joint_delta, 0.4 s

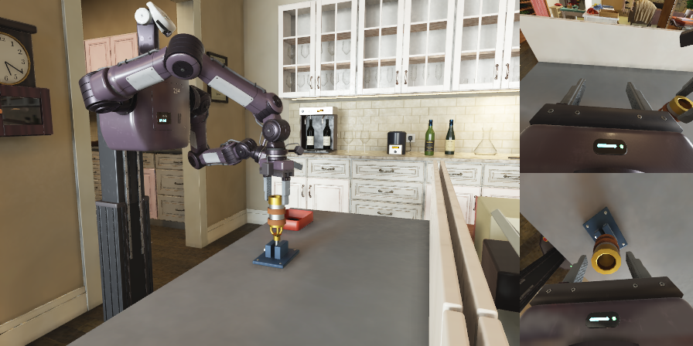R joints 108 -2 -126 75 -58 26 -75, 523 21 190, 0 0 -100, 90 -44 0, 72. L joints -25 30 -11 135 18 -37 -162, 500 232 260, 95 0 -31, 0 -100 0, 76. Torso joints 794. Base. Camera 977 -976 420, -45 88 -14, 89 45 -1

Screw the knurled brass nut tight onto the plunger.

R526516516525490504503500 L500500500500501500499500 B500500500
